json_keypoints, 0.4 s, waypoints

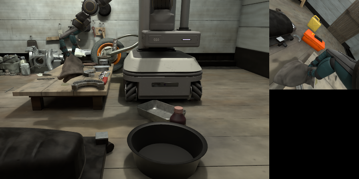R 363 -444 290, 5 2 -100, 7 -100 -2, 6, tips 9 23 105, 18 40 105, 3 45 106. Camera 1254 -193 406, -95 3 -30, 3 100 0
{"arm": {"points": [356.7, -446.7, 410.1, 362.0, -430.9, 290.5, 363.8, -457.1, 290.0], "thumb": [8.6, 23.5, 104.8], "index": [18.1, 39.7, 104.7], "middle": [2.6, 45.0, 106.2]}}

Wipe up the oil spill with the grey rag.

{"arm": {"points": [294.8, -503.2, 346.1, 294.7, -493.1, 226.1, 294.6, -513.1, 226.1], "thumb": [19.2, 68.7, 79.9], "index": [13.0, 12.2, 85.9], "middle": [4.9, 28.3, 96.0]}}
